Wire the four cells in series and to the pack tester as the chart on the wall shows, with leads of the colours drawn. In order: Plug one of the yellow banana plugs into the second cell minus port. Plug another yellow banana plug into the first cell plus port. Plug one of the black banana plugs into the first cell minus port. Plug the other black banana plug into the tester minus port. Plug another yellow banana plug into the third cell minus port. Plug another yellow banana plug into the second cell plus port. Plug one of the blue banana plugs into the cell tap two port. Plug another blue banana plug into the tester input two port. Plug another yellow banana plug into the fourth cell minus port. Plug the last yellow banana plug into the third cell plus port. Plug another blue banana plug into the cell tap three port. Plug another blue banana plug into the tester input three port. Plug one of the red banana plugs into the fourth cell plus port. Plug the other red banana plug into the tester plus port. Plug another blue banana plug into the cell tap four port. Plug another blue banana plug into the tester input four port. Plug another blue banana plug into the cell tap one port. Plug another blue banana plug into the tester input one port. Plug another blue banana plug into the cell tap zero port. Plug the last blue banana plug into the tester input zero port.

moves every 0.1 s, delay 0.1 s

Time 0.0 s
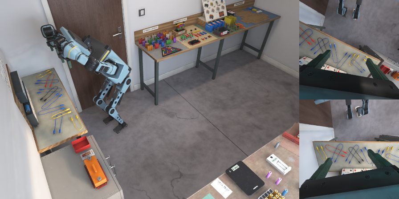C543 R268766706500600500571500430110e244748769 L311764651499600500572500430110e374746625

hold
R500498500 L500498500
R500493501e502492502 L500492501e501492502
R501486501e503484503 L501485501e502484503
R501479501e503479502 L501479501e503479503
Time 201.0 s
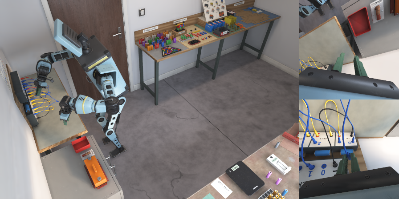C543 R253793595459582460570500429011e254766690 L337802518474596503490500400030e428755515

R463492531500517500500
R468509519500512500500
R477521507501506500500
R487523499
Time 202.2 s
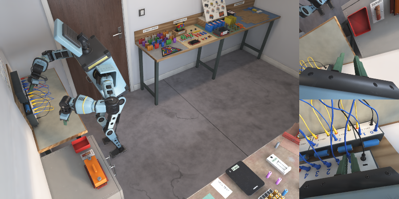C543 R236797606451582470553500415011e253769697 L337802518474596503490500400030e428755515

R496501497499501500500
R493502495
R493502495
R495501497
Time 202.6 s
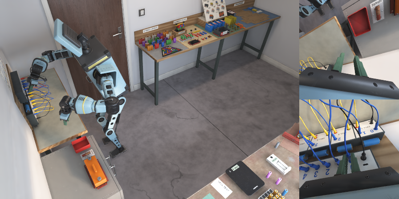C543 R234797605451582470552500414011e253770696 L337802518474596503490500400030e428755515

R497501498
R497501499
R497501498
R495500497
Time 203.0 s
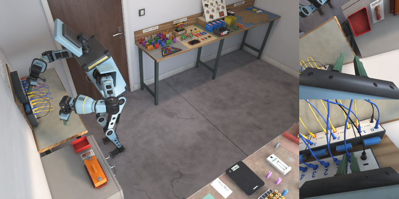C543 R232798604451582470552500414011e253770695 L337802518474596503490500400030e428755515

R491500495500500501500
R487500492
R486500492499500501500e500496495
R486500492
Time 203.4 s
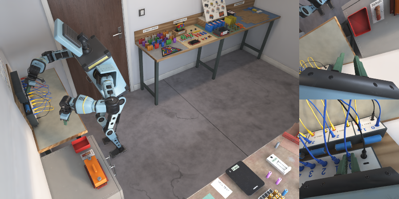C543 R230798602451582470552500414012e254770694 L337802518474596503490500400030e428755515

R488500494
R489500494
R494500497
R498500500499501502500
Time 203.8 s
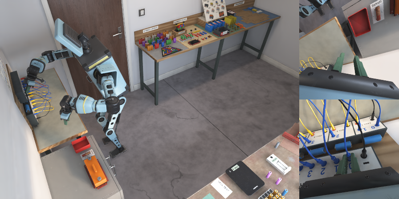C543 R229798602452582470552500415012e254769693 L338801519474596502490500400030e428755515

R499500500499501501500
hold
hold
R499500500500500501511
